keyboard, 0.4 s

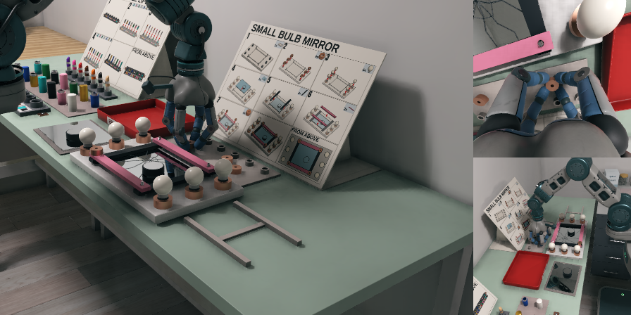R -89 478 1245, 0 100 0, 37 0 93, 23, tips 0 -20 157, 21 0 157, 0 22 157, -21 0 157. Camera 501, 1 38 92, 100 -4 0

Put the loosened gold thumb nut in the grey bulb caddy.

> a2 r50 s1 e1 z9 thumb 0 -3 0 index 3 0 0 middle 0 2 0 ring -3 0 0
